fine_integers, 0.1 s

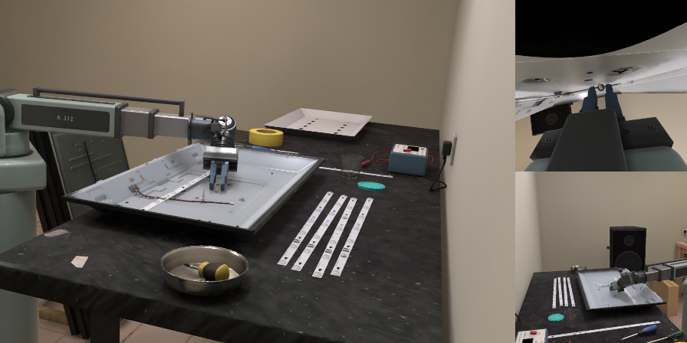R 522 -498 26, -42 -73 -53, 87 -50 0, 18. Camera -118 -1798 433, 49 84 -24, 87 -49 7
52226,-49764,2551,20708,11916,-11483,1816

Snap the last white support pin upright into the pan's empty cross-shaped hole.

52225,-49764,2052,20719,11928,-11464,1816
